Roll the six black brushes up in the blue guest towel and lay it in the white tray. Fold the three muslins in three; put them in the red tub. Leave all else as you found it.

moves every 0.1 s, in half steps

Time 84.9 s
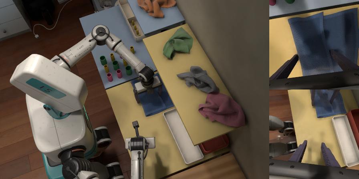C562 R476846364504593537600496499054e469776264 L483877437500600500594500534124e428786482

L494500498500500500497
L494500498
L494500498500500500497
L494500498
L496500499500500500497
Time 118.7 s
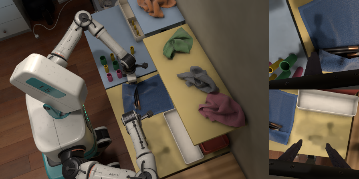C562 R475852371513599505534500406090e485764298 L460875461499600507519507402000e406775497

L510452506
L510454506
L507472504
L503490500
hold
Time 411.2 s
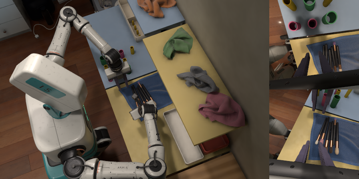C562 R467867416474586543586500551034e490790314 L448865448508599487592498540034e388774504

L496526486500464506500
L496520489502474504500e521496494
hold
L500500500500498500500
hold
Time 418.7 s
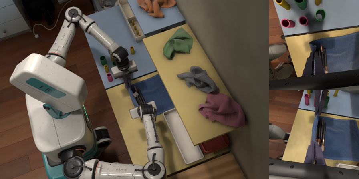C562 R471859414481587546593501537004e490783310 L457860448505599487593500536004e396773502

R534508513 L532508514
R534510513 L531510513
R532510512 L532510512
R529516512 L529516512
R525522511 L525522511
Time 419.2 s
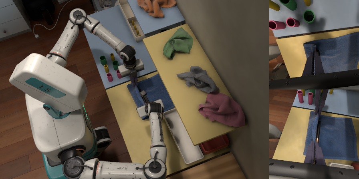C562 R479863417481587546593501537004e490787313 L465864452505599487593500536004e401774500

R522526508 L522526508
R519526506 L518526507
R512518505 L510516503
L504506501
hold
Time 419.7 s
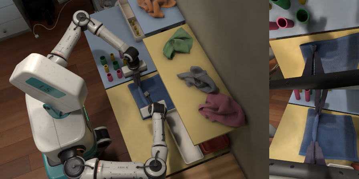C562 R482867419481587546593500537004e490790315 L468868453505599487593500536004e404777499

hold
hold
hold
hold
hold
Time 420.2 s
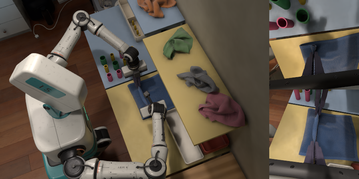C562 R482867419481587546593500537004e490790315 L468868453505599487593500536004e404777499

hold
hold
R497500497e500494497 L496500499
R493502496500500500510e501492496 L491502498500500500510
R496502499500500500508 L496502499500500500507e497498500
R503500503500500500515 L504500501500500500515
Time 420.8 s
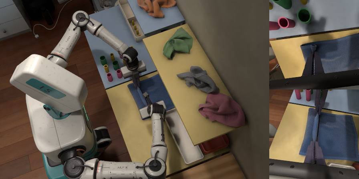C562 R481868418481587546593500537004e490789314 L467869453505599487593500536004e403777499

R507496504 L510498501
R507504501500500500523 L506502502500500500517
R507500504 L507500504
R507500504500500500522 L507500504500500500509
R507500504 L506500502
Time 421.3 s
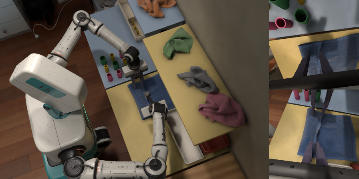C562 R483867419481586547593500537015e490789315 L469869454506599487593500536034e405776498

R509500502 L507500504
R509496502 L509496502
R510492503 L510492503
R509490505 L510490503
R509488505 L510490503
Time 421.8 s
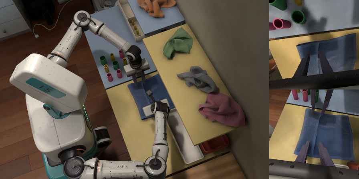C562 R486866420481587546593500537034e490789316 L472867454505599487593500536034e406776498

R507480504504500493500 L507482504504500493500
R509472502507500485500 L507472504506500487500
R507468501509502484500 L506466502509500484500
R506470502507500485500 L506468502507500485500
R503480503503500490500 L504482501503500490500
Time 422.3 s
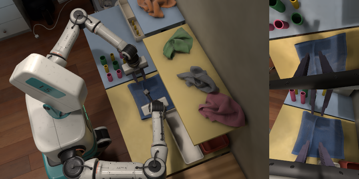C562 R488859421491585551592488537034e490785313 L474860455516598492592488536034e402773499

L502494501
hold
hold
hold
hold
L509506505507514498497
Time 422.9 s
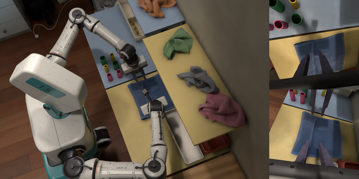C562 R488858421493585552592486536034e490784313 L474859455518598493592486536034e401772500

L518510507514526499500
L520510507517532499500
L520510507517532496500
L520510507515532495500e522496487
L520510507515532497500e522494487
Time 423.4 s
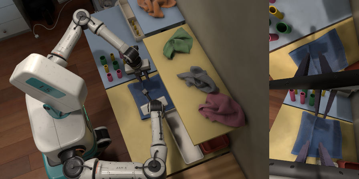C562 R488858421493585552592486536034e490784313 L479862457520598501598480507031e407772497

L522508505515532497500e522498487
L522508505515530497500e516498490
L522508505517530496500e518498489
L525506505517532496500e518498489
L530508502514532496500e519498487
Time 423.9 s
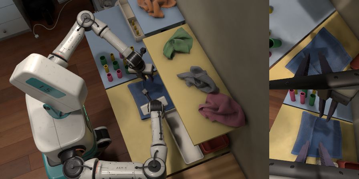C562 R488858421493585552592486536034e490784313 L485864459524597510594479474031e412771493

L536508501514530496500e524504484
L538508501517530496500e527502481
L543506499517532496500
L544506498515532497500
L544508495515532497500
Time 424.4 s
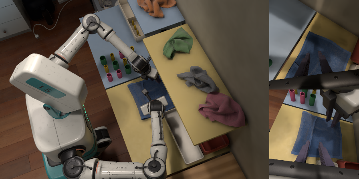C562 R488858421493585552592486536034e490784313 L496866459530594515581483445031e419772488

L542508494517532496500
L544508495515530495500
L546508495514530496500
L549512495515532497500
L552514494517532496500
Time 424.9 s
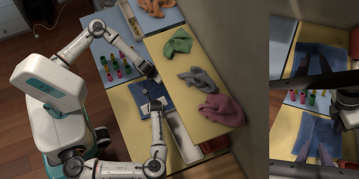C562 R488858421493585552592486536034e490784313 L508869457538590519561491421031e426775482

L553516493517532496500
L553516493517532496500
L549518492514528496500
L531518495508518496500
L510516498
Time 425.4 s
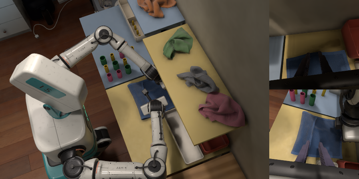C562 R488858421493585552592486536034e490784313 L521874455546587519538500407031e433780476

L500516500
L500516500
L500510500
hold
hold
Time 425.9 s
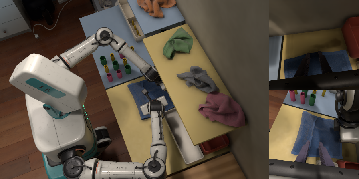C562 R488858421493585552592486536034e490784313 L521876455547586519538500407031e433781475

L500504500499500502496
L500504497499500502490
L501504496500500500490
hold
L500504497500498500497
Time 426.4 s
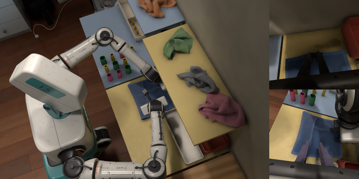C562 R488858421493585552592486536034e490784313 L522876455547586519537500407021e433781475

L501504496499498502493
L501504496499500502500
L501504496500500500497
L501504496500500500500
L501504496500500500497
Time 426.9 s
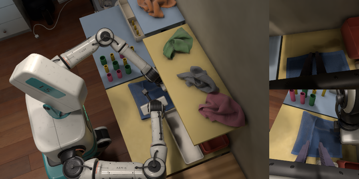C562 R488858421493585552592486536034e490784313 L522876454547586520538500408008e434782474

L500504494
L500504494499500502497
hold
L500504497
L501504496
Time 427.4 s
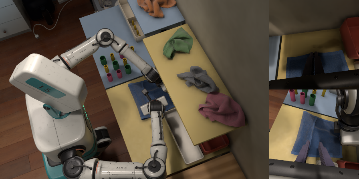C562 R488858421493585552592486536034e490784313 L522876453546586519538500408004e434782474

hold
L500504497500500500490
hold
hold
hold
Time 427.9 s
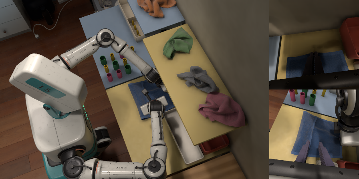C562 R488858421493585552592486536034e490784313 L522876453547586520538500408004e434782473

hold
hold
R496500502502500504500 L493500499486502501500
R492502506501500508500 L488496498473504501500
R491502511502502510500 L486494498467504498500
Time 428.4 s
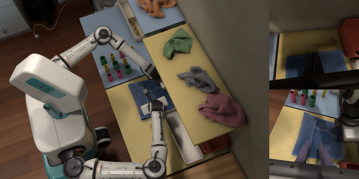C562 R487858421490585552593489536034e490785313 L521876453546588511537492407004e431782478

R490500512502502510500 L486490498467504498500
R489502509502500510500 L487488500467504498500
R490502512502500510500 L490490499469502500500
R490504515502500510500 L490490499469504500500
R489504519504500511500 L490490499469506500500
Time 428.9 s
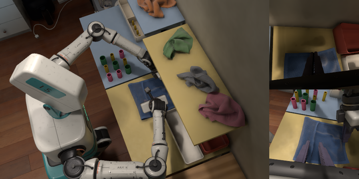C562 R484859425482582554593498535034e490788315 L518873453547586480533462414003e421787489

R488510524505502515500 L489488501469506500500
R487512528507502516500 L489488501469506500500
R485518530507500516500e497530519 L489488501469508500500
R486520532507500516500 L490488499469508500500
R487524536508502515500 L493490499469508500500
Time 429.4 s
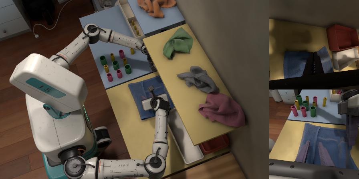C562 R480863433470575559593510535034e490797320 L515869453545576454528438426003e413797494

R489524535507502514500 L494492498472506499500
R495516522504500508500 L497494497483504499500
hold
L501498498498500499500
hold
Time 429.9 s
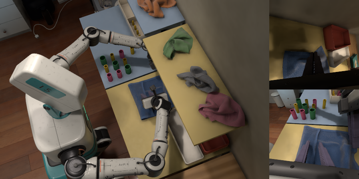C562 R479866437466572561593514535034e489803324 L514868452545570445526431433003e412802494

hold
hold
R500506500
R500514500
R498516499500500503500
R498516499
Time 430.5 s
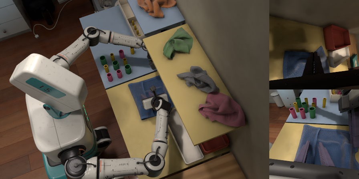C562 R479868437466572561593514535034e488804324 L514868452545570445526431433003e412802494

R497516500
R499514502
R500516500499500502500
R498516499
hold
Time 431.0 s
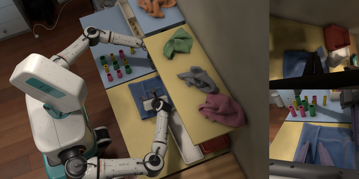C562 R479872437465571561592516535034e488807325 L514868452545570445526431433003e412802494

hold
hold
hold
R500502500
hold
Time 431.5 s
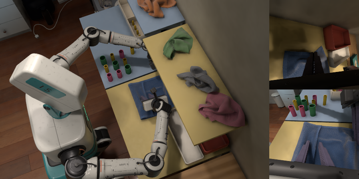C562 R479872437465571561592516535034e487807324 L514868452545570445526431433003e412802494

hold
hold
R498500499500500500496
R496500499500500500492
hold
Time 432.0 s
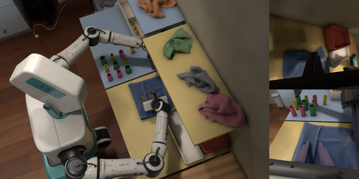C562 R478872437465571561592516535032e487807324 L514868452545570445526431433003e412802494

R496500499498500499487
hold
R498500499500500500495
R497500497
R496500499500500500496
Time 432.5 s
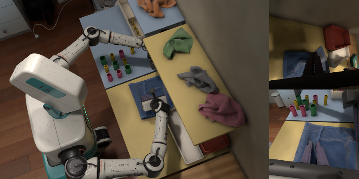C562 R477872436465572560592516535012e488807324 L514868452545570445526431433003e412802494

R496500499
R496500499500500500497
R496500499
R496502499500500500497
hold
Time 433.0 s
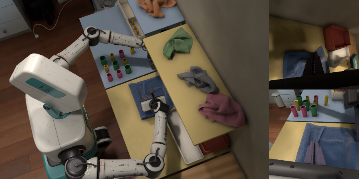C562 R476872436465571561592516535004e488806323 L514868452545570445526431433003e412802494

R498502499
R497502497
hold
hold
hold
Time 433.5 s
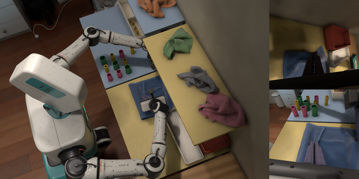C562 R476872436465571561593516535004e488806323 L514868452545570445526431433003e412802494

hold
hold
hold
R497498497501500498500e502492494 L487488494507496498500
R495492496504500498500e503488490 L475478489514492496500
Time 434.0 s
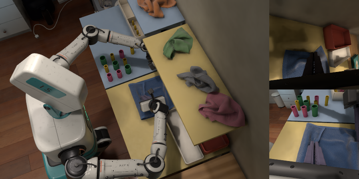C562 R475871436466571561593515535004e488806322 L513867452547572448527433431003e410801495

R495486496505500497500e503490487 L471470488517492496500
R494486498505500497500e502494486 L472470487517492496500e476444519
R497486497505502497500 L472470487514494496500e480444514
R495484496505500497500 L469468487513496498500e482452509
R494484498505500497500 L471468488512498502500
